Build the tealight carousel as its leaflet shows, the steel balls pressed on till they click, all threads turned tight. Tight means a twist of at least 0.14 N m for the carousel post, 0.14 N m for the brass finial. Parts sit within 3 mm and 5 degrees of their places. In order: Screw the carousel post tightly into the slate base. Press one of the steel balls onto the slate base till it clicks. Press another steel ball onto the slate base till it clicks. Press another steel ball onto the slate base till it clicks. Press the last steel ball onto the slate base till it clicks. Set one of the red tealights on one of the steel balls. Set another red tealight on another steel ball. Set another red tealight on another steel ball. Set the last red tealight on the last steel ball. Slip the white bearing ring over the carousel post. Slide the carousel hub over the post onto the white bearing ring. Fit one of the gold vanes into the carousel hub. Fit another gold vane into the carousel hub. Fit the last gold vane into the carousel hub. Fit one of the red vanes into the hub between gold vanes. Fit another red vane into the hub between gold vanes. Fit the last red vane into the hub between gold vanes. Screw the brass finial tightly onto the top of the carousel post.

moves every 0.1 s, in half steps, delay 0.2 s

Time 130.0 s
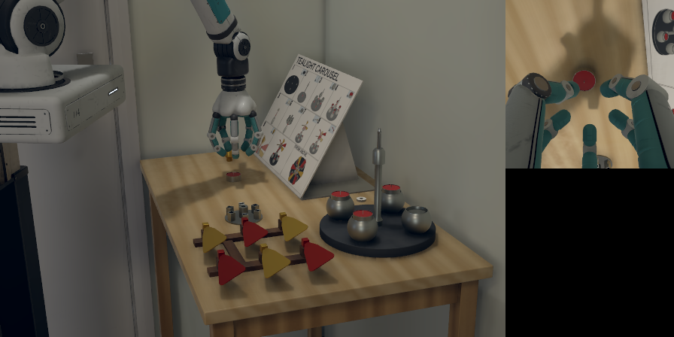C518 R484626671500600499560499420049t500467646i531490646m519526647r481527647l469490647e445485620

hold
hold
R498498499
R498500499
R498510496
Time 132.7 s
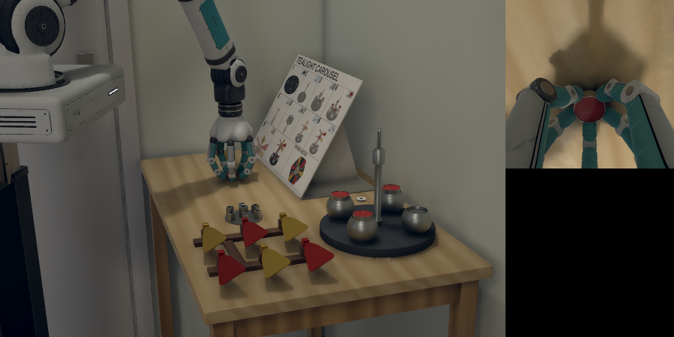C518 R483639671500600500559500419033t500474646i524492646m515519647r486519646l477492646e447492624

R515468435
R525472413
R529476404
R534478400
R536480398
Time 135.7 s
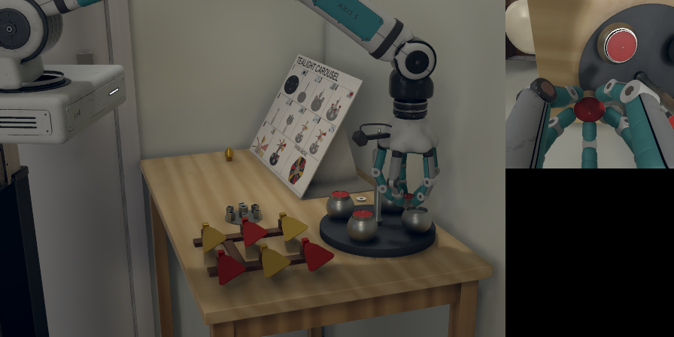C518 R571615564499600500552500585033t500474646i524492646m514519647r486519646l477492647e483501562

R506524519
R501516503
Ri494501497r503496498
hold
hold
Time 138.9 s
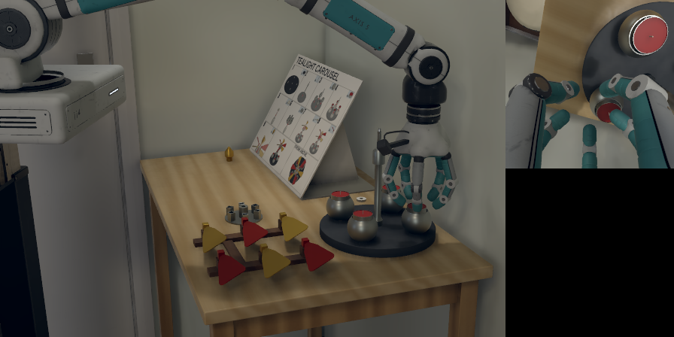C518 R576618564500600500530500595051t500467647i531490646m520527647r480527647l468489647e485508562

hold
R498498499i501500501l499500500
Rt500492503i511497503m504506502r496506502l489497503
Rt500473506i538488504m515521505r485521505l463488504
Rt500459503i561480495m526536502r474536502l439480495
Rt500456498i567478482m527538498r472538498l434478482
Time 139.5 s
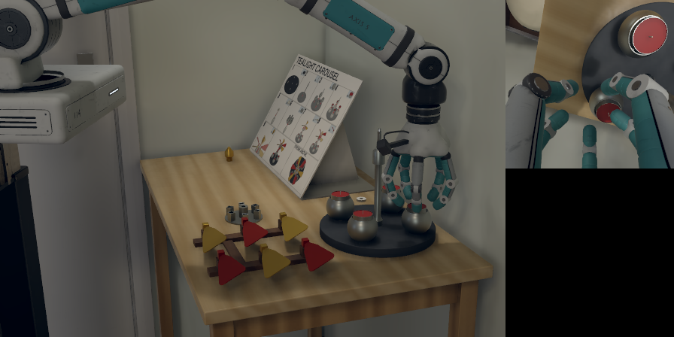C518 R576618564500600500530500595068t500457650i543486650m525534649r476533649l457486650e485508562

Rt500470495i547485479m520527495r480528495l453485479
Rt500481495
Ri510497492l489497491
hold
Rt500499500
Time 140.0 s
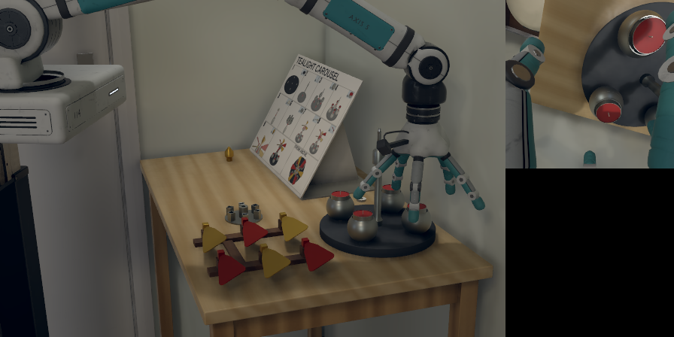C518 R576618564500600500530500595158t500411647i609465632m552571647r448572647l391465632e485508562

R497494498t500506500m499499499r501499499
R498476499t500510501m497496500r503496500
R497452501t500512500m495494500r505493500
R497422505t500510500m494493500r506492500
R494402508t500508500m494492500r506492500
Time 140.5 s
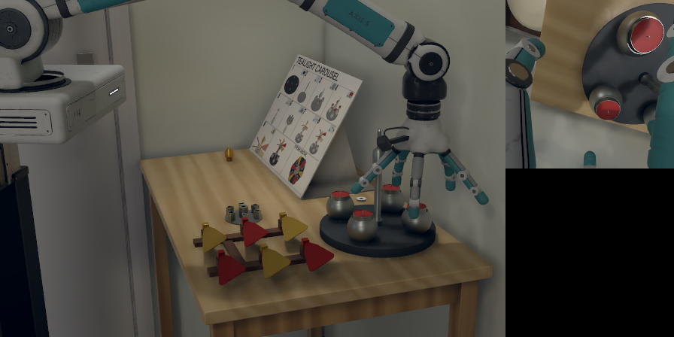C518 R576613564500600500530500595151t500418647i613463629m550568647r450568647l387463629e484505562

R493392514t500506500m494492500r506492500
R490392518500498500500t500504500m494491500r506491500
R487394523500496500500t500504500m494491500r506491500
R481398531501496503500t500505500m494491500r506491500
R473406542501496503500t500507500m494491500r506491500
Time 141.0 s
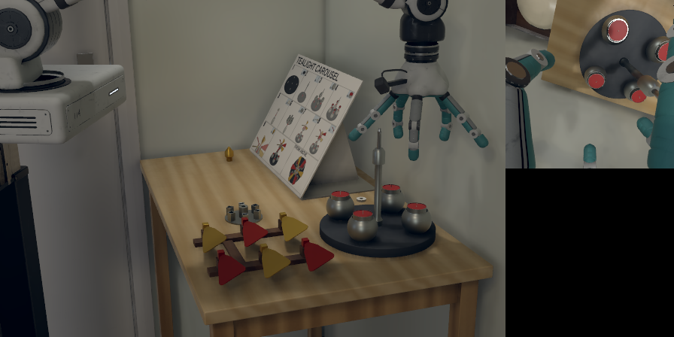C518 R574586569501600500529500596123t500429647i613463629m540555647r460555647l387464629e477489564

R464420553500496500500t500508500m493491500r507491500
R454456563500494500500t500508500m493491500r507491500
R450494570t500508500m493491500r507491500
R450534570502496501500t500508500m493491500r507491500
R453558565500494500500t500508499m493491495r507490495
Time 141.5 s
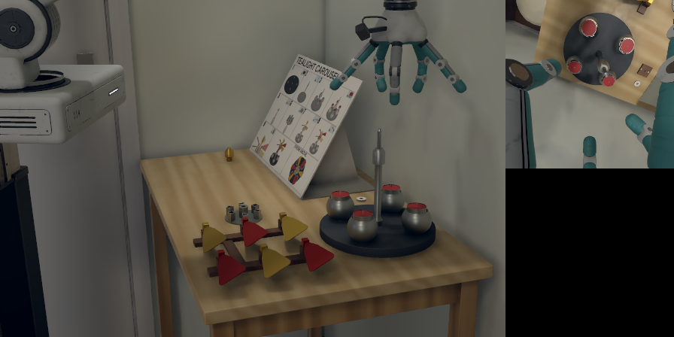C518 R564571585500600500525500597094t500440647i613463629m531542647r469542647l387464629e468477571

R459576559t500508499m493490491r507490491
R467584555502496501500t500509500m494491489r507491489
R472588551502494501500t500511498m494492490r506492490
R478590550t500511494m494492494r506492494
R481590552501496498500t500511490m494492497r506492497
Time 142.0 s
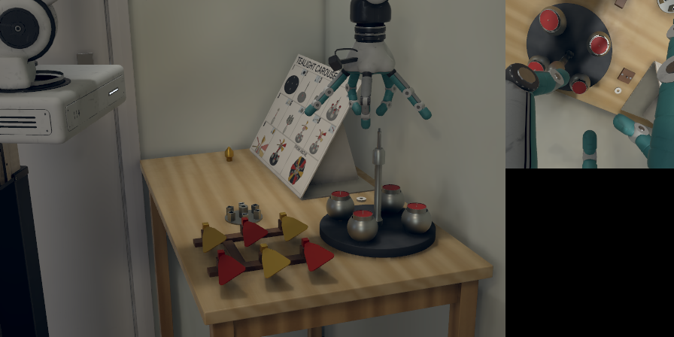C518 R555591601500600500520500598060t500454646i613463629m520528636r480527636l387464629e468479579

R485590553501494498500t500510489m498497499r501498499
R493588553t500510492m498497499r502497499
R499588555500496500500t500510496m498498500
R507584561501494498500t500508499
R513580562501494498500t500500501i499500501m497496498r503496498l502500502
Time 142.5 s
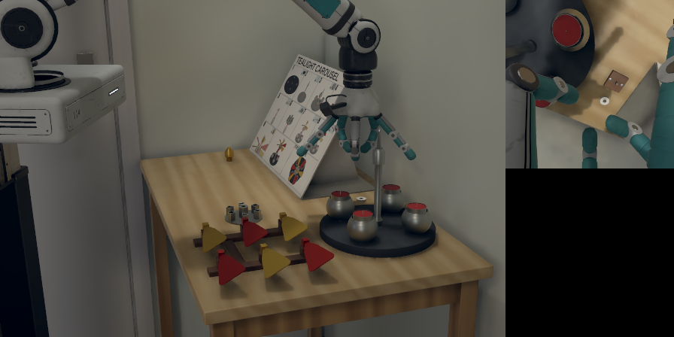C518 R552616616499600500516501599038t500471633i613463629m515521633r485521633l387464629e475494588

R519568561t500494500i500500499m500499499r501499500l501500500
R523554552t500497499
R515542532t500503499m501501501
R505534511t500506497i502499498m498498499r501498499
R500518500t500512494i501500499m494492495r505492495l499500499
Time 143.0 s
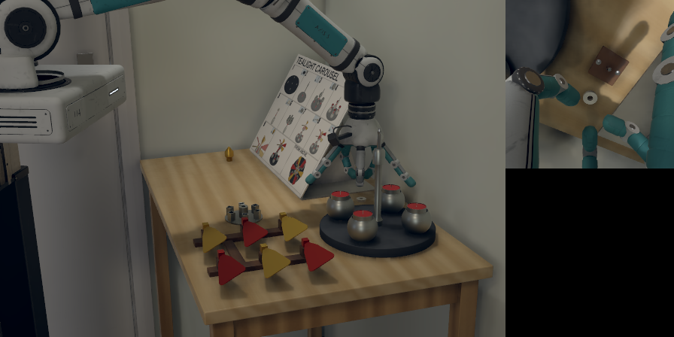C518 R557634631499600499514501599035t500471633i609464632m514519632r486519632l391465633e479515596

R498504499t500502500i504499496m500501500r499501500l496499496
Rt500500502
Ri503499498l495498495
Rr499502502
Ri504499496
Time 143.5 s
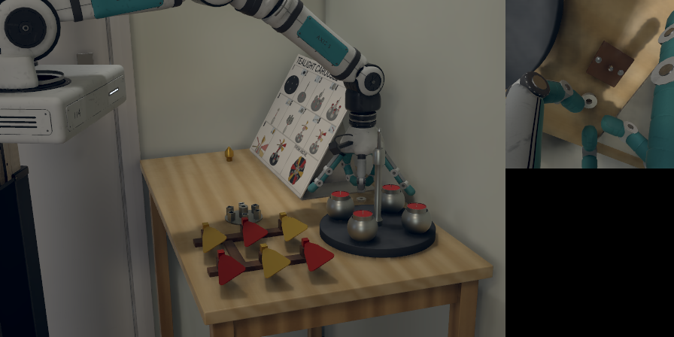C518 R558637631500600500514500599030t500477632i609465633m513519632r486519632l392465634e480517596

Ri503499497l498499498
hold
R497496498
hold
hold
Rl495499495
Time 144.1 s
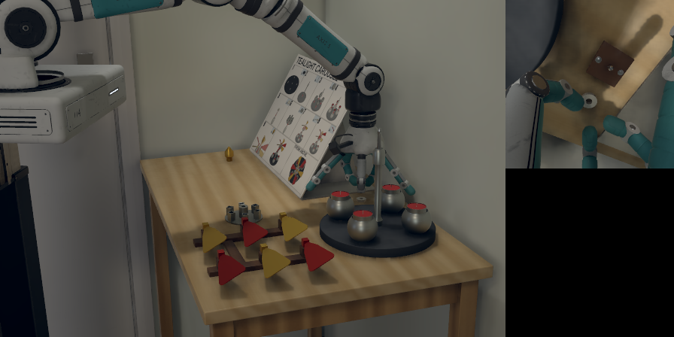C518 R558637631500600500514500599032t500476632i613463629m514520632r486519633l392465634e480517596

R499506497
R499524497
R498534499
R498530499
R498518499
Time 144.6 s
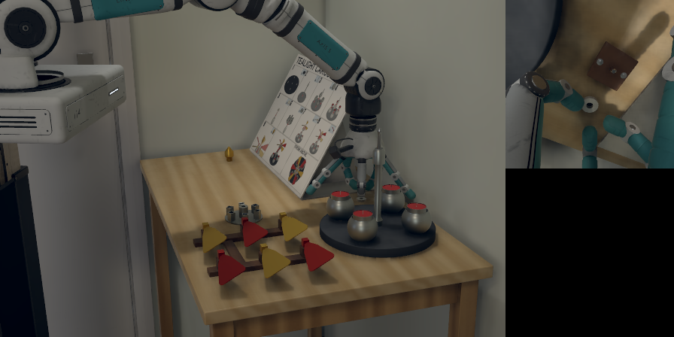C518 R558642631500600500514500599032t500476632i613463629m514520632r486519633l392465633e480521596

R497508498
hold
R497498498500498500500
Rl497499497
Rl498499498
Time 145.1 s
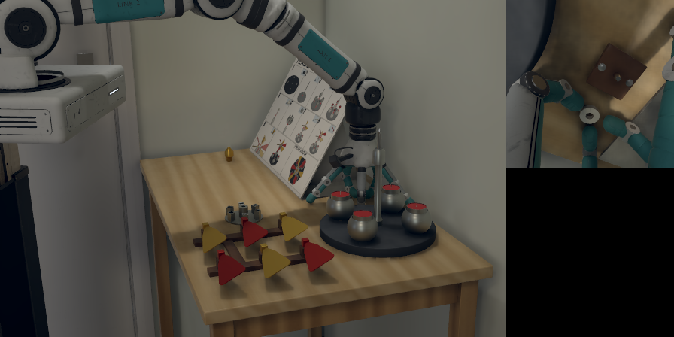C518 R558644631500600500513500599031t500476632i613463629m514520632r486519633l391465633e481524597

Rt500503500m499498501r502497500l496498496
Rt500505500m498496501r503496500
Rr503496500
Rt500504500m497496500r503496500
Rt500504500m497496500r503496500
Rt500504500m497496500r503496500
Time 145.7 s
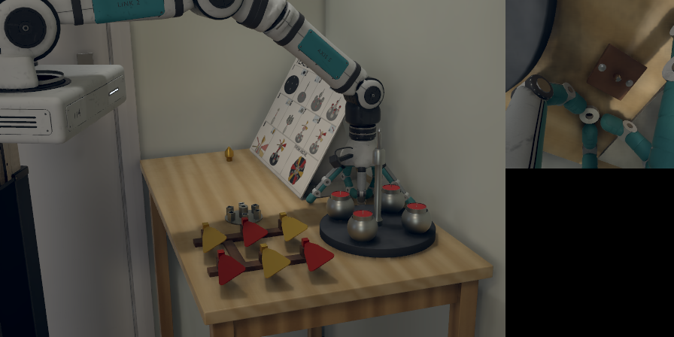C518 R558644631500600500513500599022t500481632i613463629m512516633r489515633l390464632e481524597

Rt500505500m497496500r503496500
Rt500500499m500499499r500499499
Rt500502497i497501503m499498497r501498497l499500499
Rt500503497i494502505m498497497r502497497l502501502
R498494499l504502504
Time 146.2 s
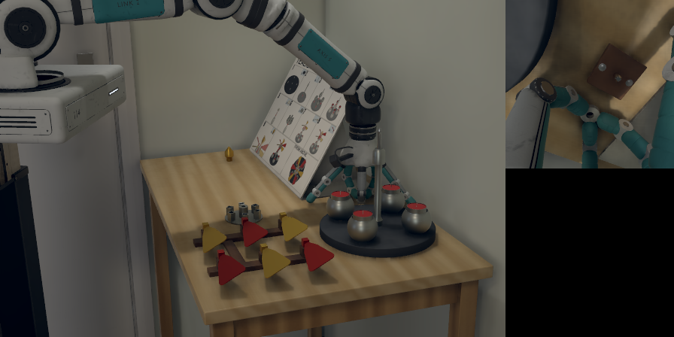C518 R558644631500600500513500599016t500484632i613464629m510513633r491513633l390464632e481524597

R498486499i494502505m498498499l505502504
R498482499i494502505l505502504
R498480499i494502505
R497478498i494502504l504501503
R498478496i495502504
